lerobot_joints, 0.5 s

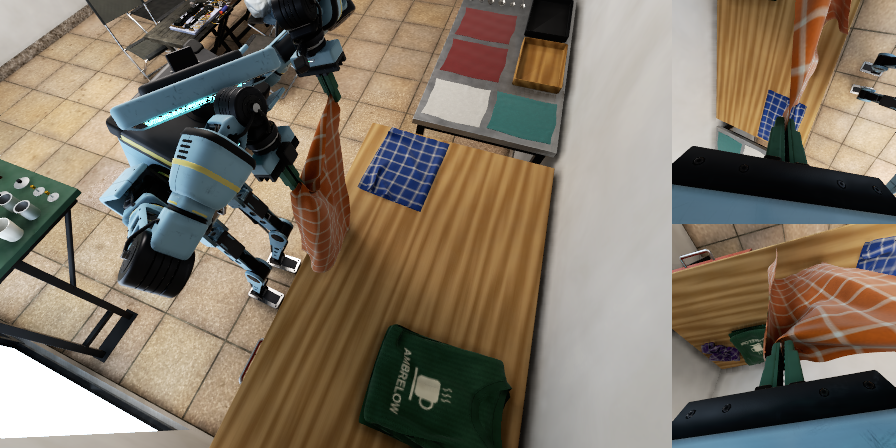R joints 146 33 -75 109 106 -106 -100, 415 -124 1258, 38 0 -93, -1 100 0, 5. L joints 152 32 -74 104 111 -109 -12, 402 127 1301, 36 0 -93, -93 -1 -36, 2. Torso joints 434. Base. Camera 697 -493 1852, -24 45 -86, 92 38 -5
{"right_j1.pos": 146.4, "right_j2.pos": 32.6, "right_j3.pos": -75.0, "right_j4.pos": 109.5, "right_j5.pos": 105.9, "right_j6.pos": -106.2, "right_j7.pos": -100.3, "right_grip.pos": 4, "left_j1.pos": 151.6, "left_j2.pos": 31.6, "left_j3.pos": -74.5, "left_j4.pos": 103.8, "left_j5.pos": 111.0, "left_j6.pos": -109.2, "left_j7.pos": -11.8, "left_grip.pos": 2, "t1.pos": 433.9, "forward.pos": 0.0, "left.pos": 0.0, "turn_left.pos": 0.0}

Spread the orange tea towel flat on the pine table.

{"right_j1.pos": 144.2, "right_j2.pos": 36.3, "right_j3.pos": -74.5, "right_j4.pos": 119.9, "right_j5.pos": 117.6, "right_j6.pos": -104.5, "right_j7.pos": -91.4, "right_grip.pos": 4, "left_j1.pos": 149.8, "left_j2.pos": 33.2, "left_j3.pos": -74.2, "left_j4.pos": 112.8, "left_j5.pos": 122.6, "left_j6.pos": -106.9, "left_j7.pos": -2.0, "left_grip.pos": 1, "t1.pos": 434.6, "forward.pos": -0.1, "left.pos": 0.0, "turn_left.pos": 0.0}
